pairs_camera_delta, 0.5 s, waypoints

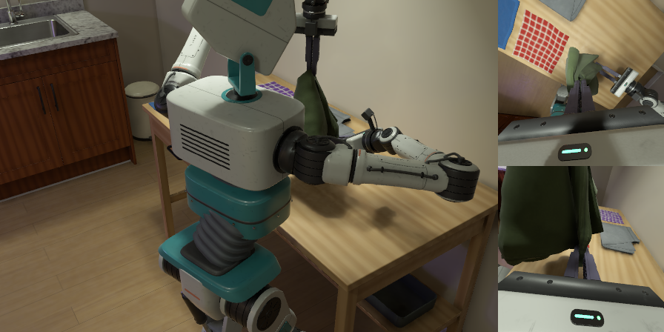R 267 -80 1621, -51 -4 86, 82 -31 47, 10. L 188 -284 1523, 2 85 53, 95 14 -27, 4. Base. Camera 1771, -2 -85 -53

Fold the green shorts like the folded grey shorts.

R: position x=-1 y=-1 z=+0 rotation rx=+0.0 ry=-0.1 rz=-0.1 grip=-5 | L: position x=-1 y=-1 z=-1 rotation rx=+0.0 ry=+0.4 rz=+0.2 grip=-4 | base forward=+0 left=+0 turn_left=+0.0
